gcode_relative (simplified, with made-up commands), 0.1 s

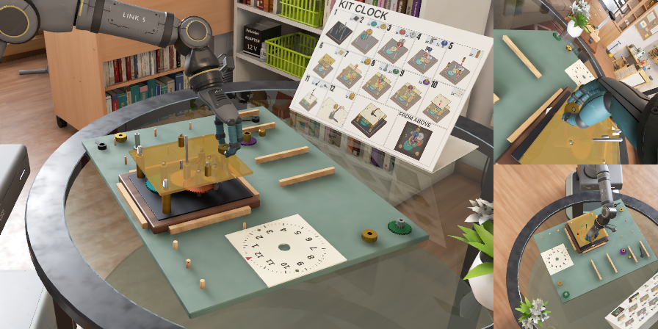R 616 -33 96, 0 1 -100, 50 -87 -1, 17, tips 14 22 104, 20 51 105, 5 54 106. Base. Camera 574 -1083 649, 7 87 -49, 100 -6 3

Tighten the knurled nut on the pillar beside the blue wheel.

G91 G1 X0.0 Y0.0 Z0.0 A0.1 B0.1 C-1.2 S2.5
